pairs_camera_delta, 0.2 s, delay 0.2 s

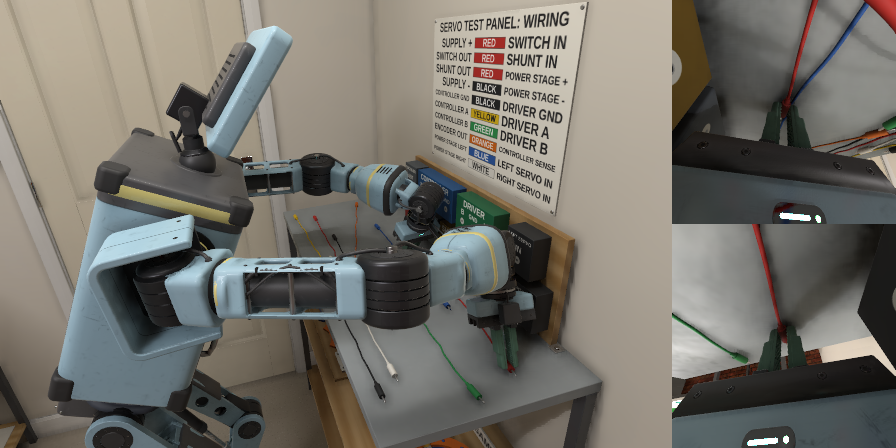R 321 255 785, 14 99 -2, 99 -13 11, 11. L 205 82 1184, -8 68 73, -93 22 -31, 11. Base. Camera 594, -7 -91 -41

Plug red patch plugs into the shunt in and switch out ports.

R: position x=-5 y=-23 z=-6 rotation rx=+0.0 ry=+0.0 rz=+0.0 grip=-11 | L: position x=-3 y=-18 z=-14 rotation rx=+0.0 ry=+0.2 rz=-0.1 grip=-11 | base forward=+0 left=+0 turn_left=+0.0
